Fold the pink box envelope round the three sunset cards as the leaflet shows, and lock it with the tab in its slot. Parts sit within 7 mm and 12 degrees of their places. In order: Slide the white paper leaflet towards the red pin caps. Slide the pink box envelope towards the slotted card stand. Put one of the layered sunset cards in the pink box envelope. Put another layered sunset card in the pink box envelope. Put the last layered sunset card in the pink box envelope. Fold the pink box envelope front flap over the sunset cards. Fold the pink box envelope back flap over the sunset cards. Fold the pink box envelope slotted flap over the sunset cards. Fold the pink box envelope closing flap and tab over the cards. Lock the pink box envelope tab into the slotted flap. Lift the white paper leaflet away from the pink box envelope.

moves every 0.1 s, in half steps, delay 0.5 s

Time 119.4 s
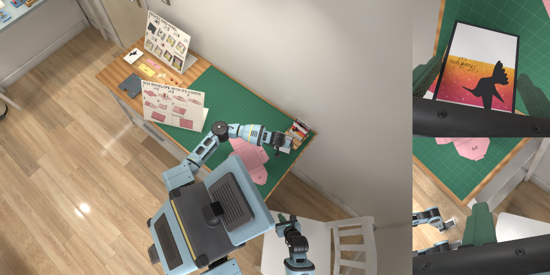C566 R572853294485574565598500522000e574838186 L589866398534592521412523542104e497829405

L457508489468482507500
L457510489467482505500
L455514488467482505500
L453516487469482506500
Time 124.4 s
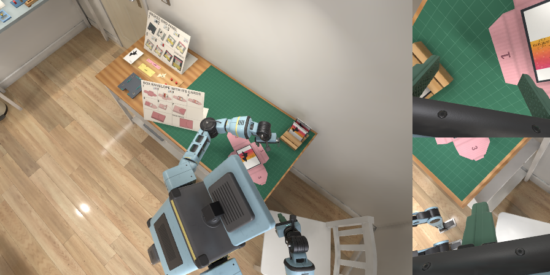C566 R572853294485574565598500522000e574838186 L573869398528596499406527520110e484834413

L542498515531516494500
L542500513531516494500
L541500512531518494500
L541500512532518493500
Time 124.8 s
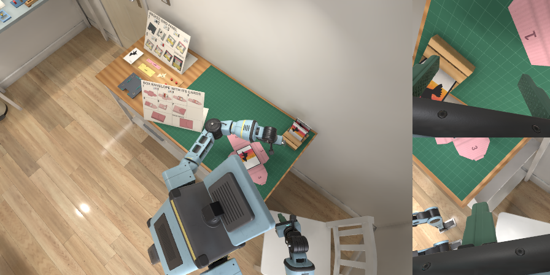C566 R572853293485574565598500522000e574838186 L582867401533593518411524539110e490831409

L538500513532516493500
L536500512531516494500
L535500514531518494500
L535502514529518494500
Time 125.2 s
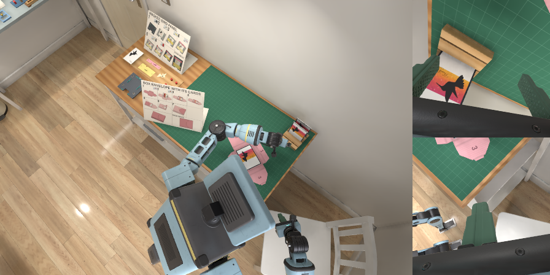C566 R572853293485574565598500522000e574838186 L592867403540585534418516555110e496830406

L545512523520510496500
L553524533510504498500
L550530534
L538526533
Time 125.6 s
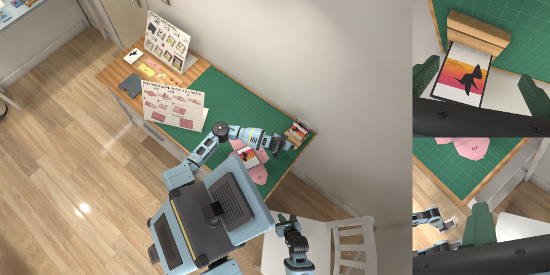C566 R572853293485574565598500522000e574838186 L600867406549573548427505568110e499830403

L519516520
hold
L500500500
hold
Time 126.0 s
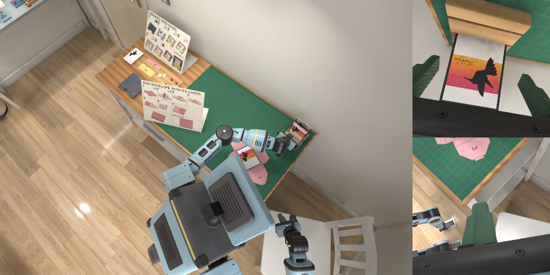C566 R573853293485574565598500522000e574838186 L610871413553567552431499572110e505833398

L502500501
L509506509497500501500
L517510516496500505500
L517510516496500505500
L514504513
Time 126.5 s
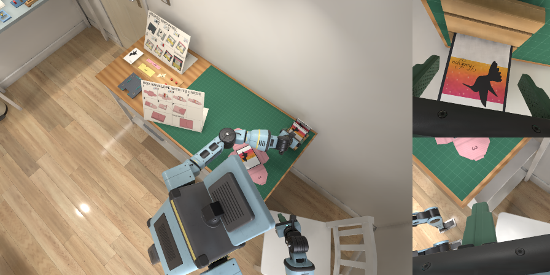C566 R572853293485574565598500522000e574838186 L613873415553567552431500572110e507834396

L512502512
L510500511
L506500505
hold
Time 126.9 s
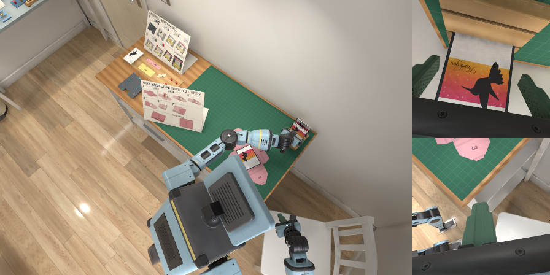C566 R572853293485574565598500522000e574838186 L616875418552569550430500572110e510834392

hold
L500500500500500500496
hold
L500500500500500500496
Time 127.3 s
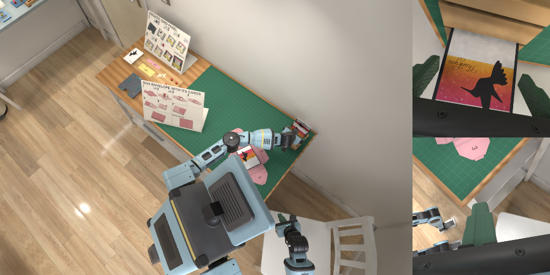C566 R572853293485574565598500522000e574838186 L618875420552570550431500572110e512834390

hold
L500500500500500500496
hold
hold
hold
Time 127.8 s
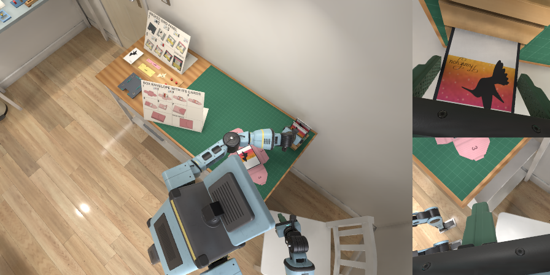C566 R572853293485574565598500522000e574838186 L618875420552570550431500572104e512834390

L500478500
L498458499
L494454495496498500500
L488466488490494502500
L478478477480488504500
L467488467473484505500
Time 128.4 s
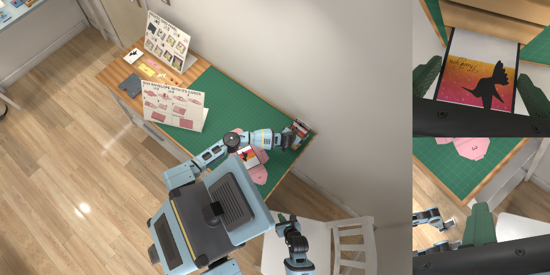C566 R572853294485574565598500522000e574838186 L618874420552570550431500572104e512833390

L459492464469482506500
L455496464469482506500
L455498468469482506500
L453502472468480507500
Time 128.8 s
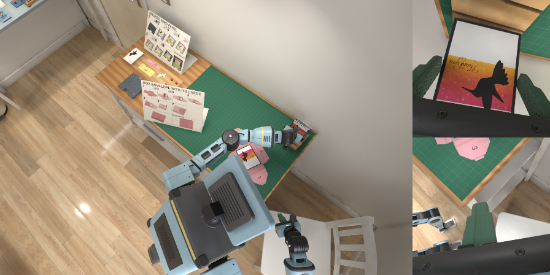C566 R572853293485574565598500522000e574838186 L615866417548574547427504568104e511829391

L452506476468480507500
L450506479468482507500
L448506483469482506500
L448508483469482506500
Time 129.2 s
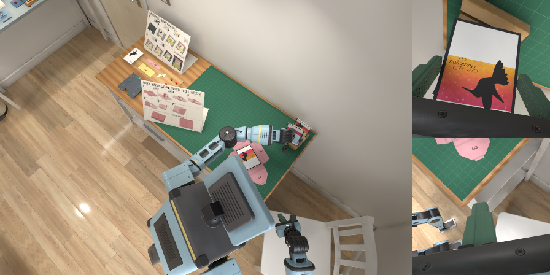C566 R572853293485574565598500522000e574838186 L606864410540585534418516555104e507827396

L448508483468482507500
L448508483468482507500
L447510482469480506500
L447510482469480506500
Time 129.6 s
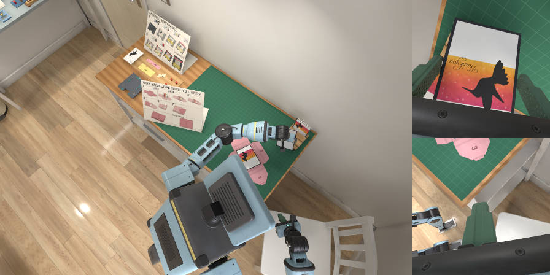C566 R572853293485574565598500522000e574838185 L595865405532593518410523538104e501829401

L448510483469482506500
L447514480468482507500
L445516481468482507500
L442518482469482506500
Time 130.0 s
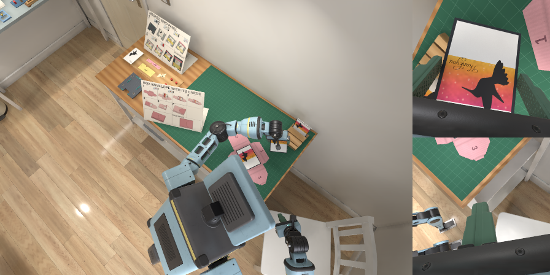C566 R572853293485574565598500522000e574838185 L583867401526597500405526519104e494832407

L439520479469482506500
L439522479469482506500
L440522481469482506500
L440524481469482506500
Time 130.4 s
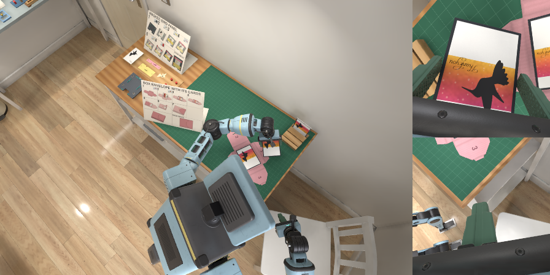C566 R572853293485574565598500522000e574838185 L571870397523595480403523499104e484837412

L441526480469482506500
L443526480471482506500
L450526484471484506500
L459526488473486505500
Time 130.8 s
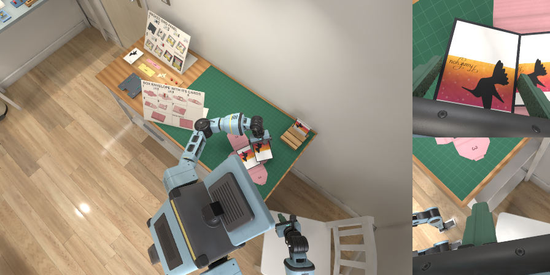C566 R572853293485574565598500522000e574838185 L558874392523589462403517481104e469843417

L475536493480488504500
L487542494488492503500
L495528497493496501500
hold
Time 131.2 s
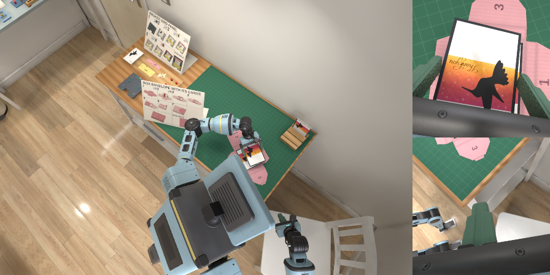C566 R572853293485574565598500522000e574838185 L545880388526580446407506465104e454846419

hold
hold
L500514500502500501490
L500526500
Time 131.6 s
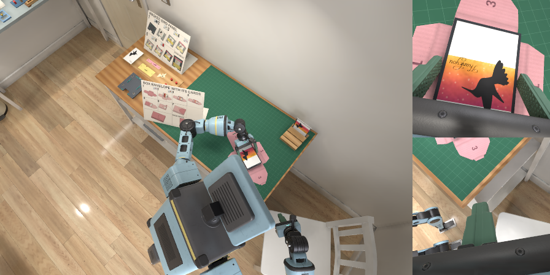C566 R572853294485574565598500522000e574838185 L542887387528574439409500458104e449848419

L501524498
L502514501501500498510
L500506500
hold
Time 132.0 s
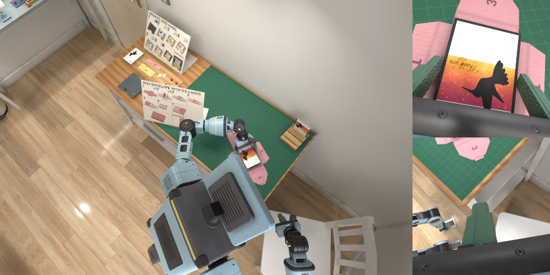C566 R572853293485574565598500522000e574838186 L542888387528575439409500458104e449849418

hold
hold
hold
L504470502
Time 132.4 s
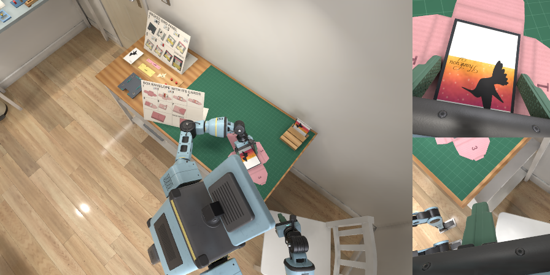C566 R572853293485574565598500522000e574838186 L542892387528575440409501458110e449850418

L507444503502502501500
L519446507513506500500
L528466511524512496500
L537476515529516494500
L541480517531518494500
L543482517534516493500
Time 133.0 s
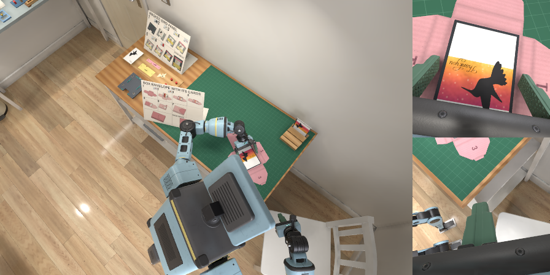C566 R572853294485574565598500522000e574838186 L542887387528575440409501458110e450848419

L544482518534516493500
L544480518534516493500
L543480517533516495500
L542480519533516495500e544476491
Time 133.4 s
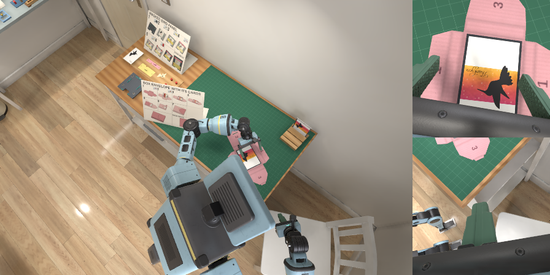C566 R572853294485574565598500522000e574838186 L549880390526584452406511468110e460846418

L544480518532516493500e542474491
L544484518532518493500
L544486518534518493500
L545486521534516493500
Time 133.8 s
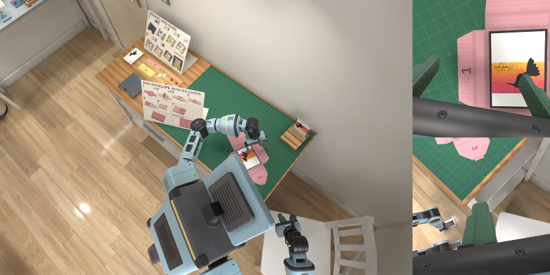C566 R572853294485574565598500522000e574838186 L558876394525592471403521485110e471843416

L546486519534516493500
L544488518531516494500
L544490518532516493500
L544492518534516493500
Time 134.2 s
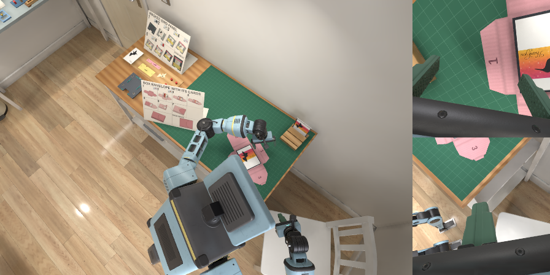C566 R572853293485574565598500522000e574838186 L568872398527596491404527504110e480838414

L544492518534516493500
L547494517532516493500
L545496516532516493500
L545496516534516493500
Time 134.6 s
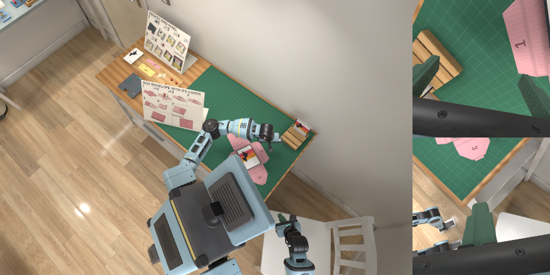C566 R572853293485574565598500522000e574838186 L578869402531594511407528523110e488835410

L545498516533516495500
L545500516531516494500
L547498517532518493500
L543498517532516493500
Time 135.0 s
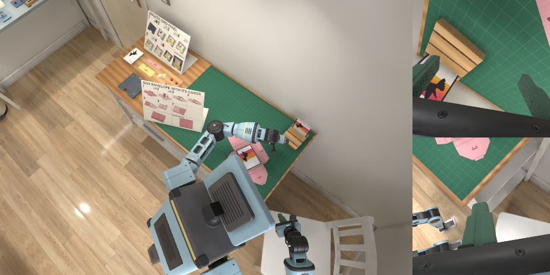C566 R572853293485574565598500522000e574838186 L589868406539587530412525541110e494833407

L541498517532516493500
L539500516534518493500
L539502516531516494500
L546512525520510496500
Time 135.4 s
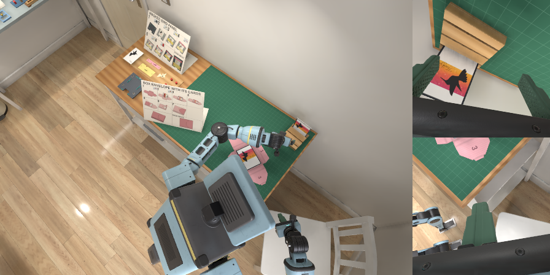C566 R572853293485574565598500522000e574838186 L599867410547576545419516557110e499833403

L555522534510504498500
L551528537505502498500
L538528533
L519518522
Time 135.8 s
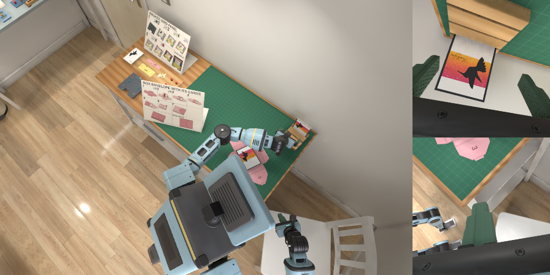C566 R572853293485574565598500522000e574838186 L608867413557561555428504570110e502834401

L504506506498500499500
hold
L500500500
hold
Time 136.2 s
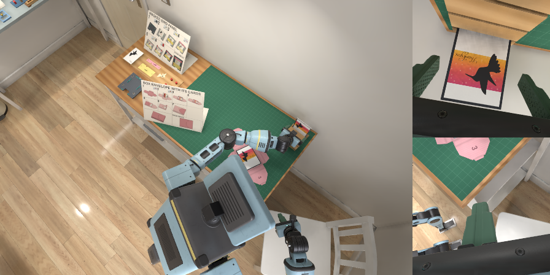C566 R573853293485574565598500522000e574838186 L619872421560556558431499572110e510837392

L502500501
L509506509501500498500
L518512517503500497500
L518512517
